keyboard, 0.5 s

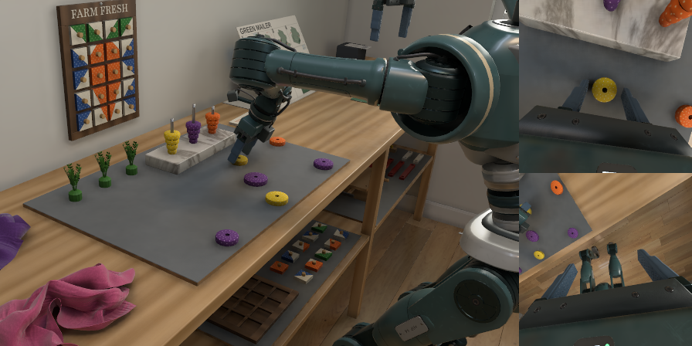R 341 223 1355, 0 100 0, 74 0 67, 110. L -16 531 1258, -37 91 20, 49 0 87, 60. Base. Camera 1366, 3 42 91, 100 -6 0

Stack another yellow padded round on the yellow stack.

L> f7 x40
